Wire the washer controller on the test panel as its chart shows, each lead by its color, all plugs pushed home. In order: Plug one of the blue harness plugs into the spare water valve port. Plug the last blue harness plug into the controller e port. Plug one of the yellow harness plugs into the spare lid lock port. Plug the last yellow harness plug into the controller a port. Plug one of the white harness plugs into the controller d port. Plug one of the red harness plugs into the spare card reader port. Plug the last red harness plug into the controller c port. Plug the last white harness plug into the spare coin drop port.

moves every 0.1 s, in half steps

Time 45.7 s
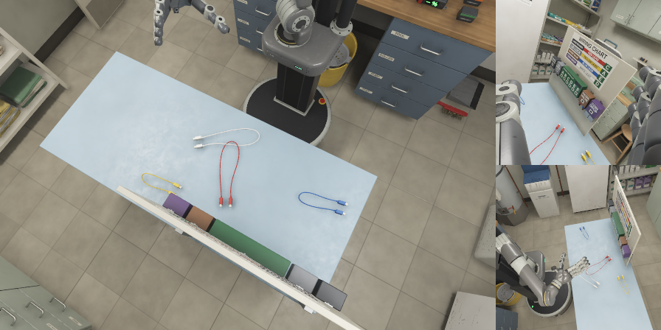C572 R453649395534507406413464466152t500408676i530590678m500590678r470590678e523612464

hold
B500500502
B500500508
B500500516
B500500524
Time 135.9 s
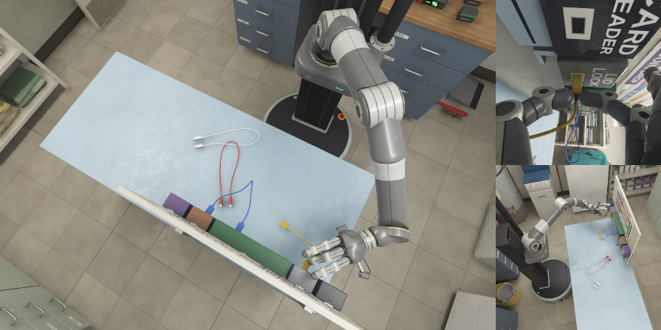C572 R532730244406504466496400499005t500483658i530595676m500511660r470595676e573664338

R487498491t500501500m500499500
R489498492t500499500m500501500
R493498495t500497500m500503500
R496498497t500495500m500504500
R502498500t500491501i500508496m500511501r500508496
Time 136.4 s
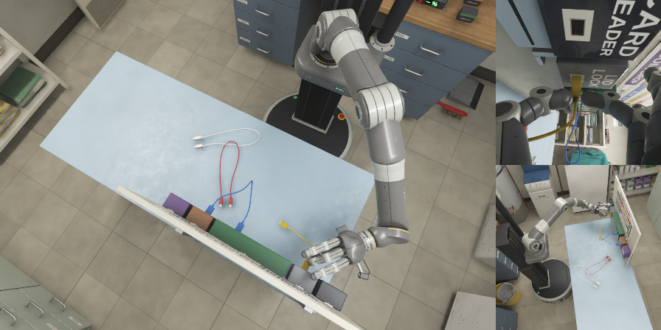C572 R531730243406504467496400499012t500479658i530595676m500514660r470595676e573664338

R513500507t500487502i500517491m500513500r500517491
R524500511t500491501i500517490m500510500r500517491
R536498513t500498500i500516489m500505500r500516490
R542498514i500512491m500501500r500514489
R536498513i500511491r500511491
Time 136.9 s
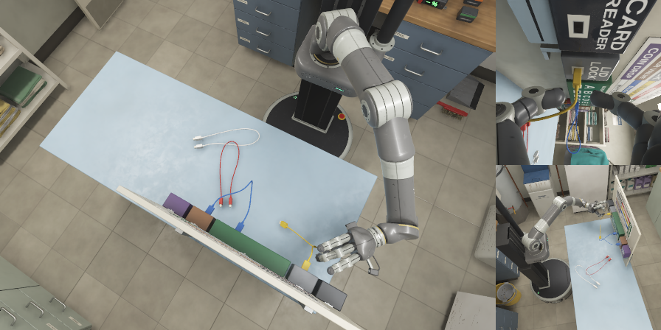C572 R540730246406504467496400499030t500472658i530619662m500525660r470619662e577663339

R523498508i500508494r500508493
R509500504500502500500t500501500
hold
hold
hold
hold
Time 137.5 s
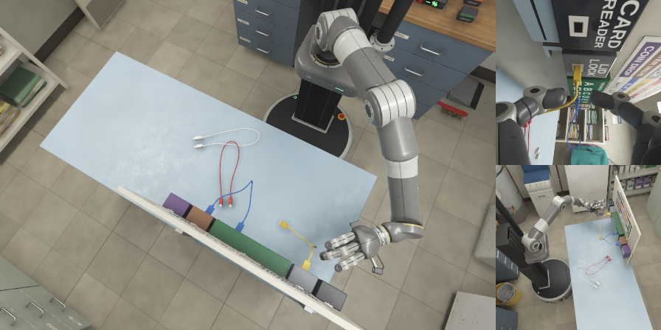C572 R542730247406504467496400499029t500473658i530625657m500525660r470624657e579663339

Re521496506
Re541496510
Re546496513
Re544498513
Re542500512
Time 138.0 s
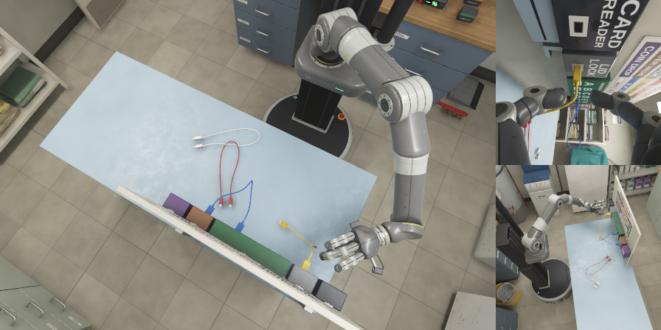C572 R542730247406503467497400499029t500473658i530624657m500525660r470624657e589663342

Re542502512
Re542504512
Re542506514
Re539510511
Re540512514
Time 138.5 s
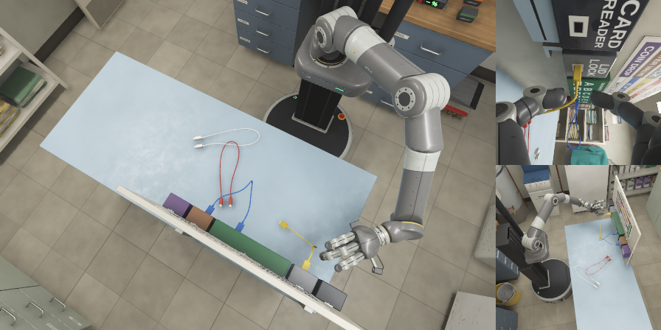C572 R542730247405503468497400499029t500473658i530624657m500525660r470624657e600664345

Re542514514
Re540516514
Re536516513
R502500502504498501500
R506500503507494503500
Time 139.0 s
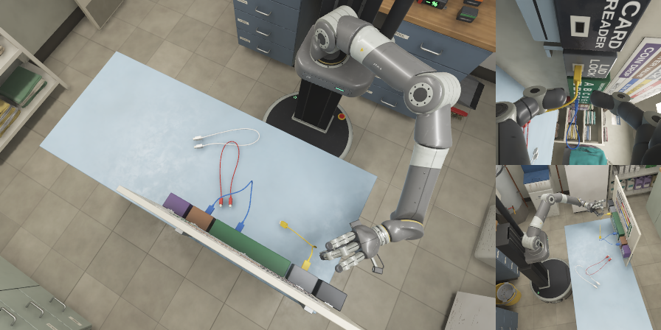C572 R542730247406504466497400497029t500473658i530624657m500525660r470624657e610667348

R511502504513488505500
R517504505519482506500
R521504508523478506500
R519506510527476509500
R519506508527476509500
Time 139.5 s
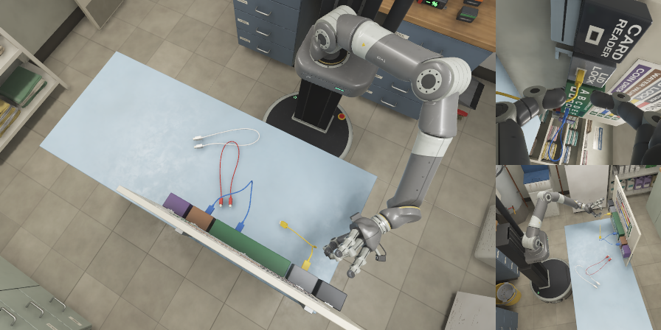C572 R547731248414506450507403477029t500473658i530624657m500525660r470624657e612659353

R519506508527476507500e506462523
R517506509527476507500
R514506511527476509500
R512508510527476507500
R510510510527476507500
